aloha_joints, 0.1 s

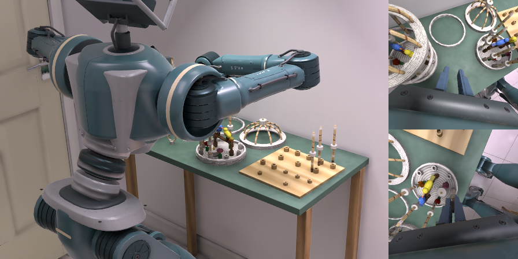R joints 93 19 -97 118 -90 83 -21, 324 -11 109, 0 1 -100, -86 -50 -1, 7. L joints 92 78 -105 138 65 -51 29, 383 210 110, 43 -34 -84, -62 -79 0, 21. Torso joints 242. Base. Camera -906 -1119 864, 66 63 -41, 68 -73 -4
[1.604, 1.365, -1.829, 2.412, 1.133, -0.893, 0.506, 0.19, 1.631, 0.326, -1.691, 2.052, -1.570, 1.451, -0.375, 0.06, 0.242, 0.000, 0.000, 0.000]

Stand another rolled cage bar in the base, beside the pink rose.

[1.605, 1.363, -1.828, 2.409, 1.137, -0.894, 0.503, 0.19, 1.618, 0.324, -1.704, 2.047, -1.584, 1.441, -0.377, 0.07, 0.241, 0.000, 0.000, 0.000]
